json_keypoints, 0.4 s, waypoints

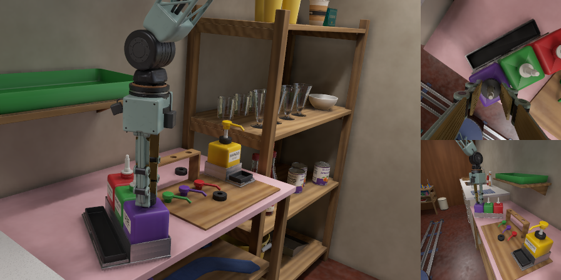R 825 194 163, 0 0 -100, 48 -88 0, 44. Base. Camera 158 827 580, 58 -76 -29, -78 -62 7
{"arm": {"points": [825.5, 194.3, 283.2, 810.2, 221.7, 163.1, 840.6, 165.9, 163.3]}, "base": [0.0, 0.0, 0.000]}

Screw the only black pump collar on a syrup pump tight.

{"arm": {"points": [824.8, 194.3, 282.9, 807.5, 227.1, 162.8, 841.8, 160.6, 163.0]}, "base": [0.0, -0.4, 0.000]}
